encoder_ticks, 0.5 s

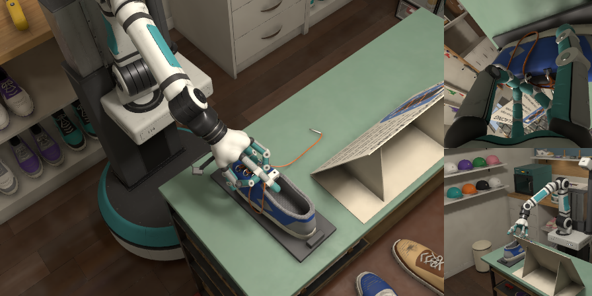R joints 10 -3 114 38 34 -137, 634 -12 125, 66 23 -71, -24 97 9, 3, tips 0 -8 133, 94 -31 143, 7 8 133, -7 7 133, -93 -30 143. Torso joints 454. Base. Camera 1087 -420 1114, -48 33 -81, 66 75 -8
2160,2016,3347,2480,2432,489,3,0,-8,133,94,-31,143,7,8,133,-7,7,133,-93,-30,143,454,0,0,2048

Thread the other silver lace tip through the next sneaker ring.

2165,2058,3279,2402,2537,610,0,0,-4,130,94,-31,143,3,5,130,-3,4,130,-93,-30,143,454,0,0,2048
